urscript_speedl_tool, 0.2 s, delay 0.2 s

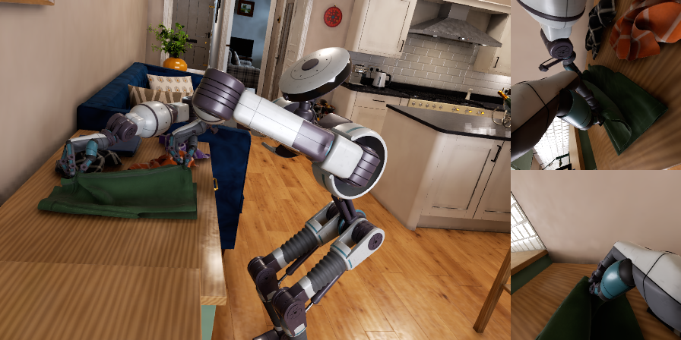R -511 527 1144, 11 63 -77, -95 -15 -26, 0, tips 21 45 153, 31 63 155, 6 61 153. L -193 496 1295, 12 69 -72, 99 -6 10, 0, tips 22 -46 154, 30 -66 155, 3 -62 155. Base. Camera 1436, 5 35 93, 99 -15 0

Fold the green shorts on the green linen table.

speedl(in_tool([0.000, 0.000, 0.000, 0.00, 0.00, 0.00]), a=5) # right
rq_move(255) # right
set_thumb([0.000, 0.000, 0.000]) # right
set_index([0.000, 0.000, 0.000]) # right
set_middle([0.000, 0.000, 0.000]) # right
speedl(in_tool([0.000, 0.000, 0.000, 0.00, 0.00, 0.00]), a=5) # left
rq_move(255) # left
set_thumb([0.000, 0.000, 0.000]) # left
set_index([0.000, 0.000, 0.000]) # left
set_middle([0.000, 0.000, 0.000]) # left
set_base([0.000, 0.000, 0.00])
